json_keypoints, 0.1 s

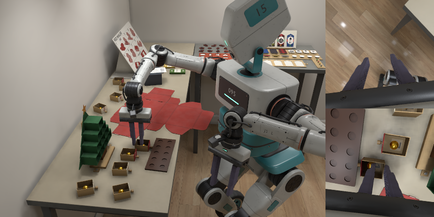R 524 -137 835, 0 0 -100, 85 -53 0, 22. L 374 288 883, 16 6 -98, 35 -94 0, 57. Base. Camera 851 926 1649, -34 -79 -50, -91 41 -3
{"right": {"points": [524.5, -137.3, 955.1, 506.5, -125.7, 835.2, 542.4, -148.2, 835.1]}, "left": {"points": [354.2, 280.5, 1001.0, 387.1, 251.9, 882.8, 360.3, 323.7, 882.8]}, "base": [0.0, 0.0, 0.000]}

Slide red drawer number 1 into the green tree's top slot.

{"right": {"points": [523.6, -137.2, 959.1, 505.6, -125.6, 839.2, 541.4, -148.1, 839.1]}, "left": {"points": [354.5, 280.4, 1000.9, 387.3, 251.8, 882.7, 360.5, 323.6, 882.7]}, "base": [0.1, 0.0, 0.000]}
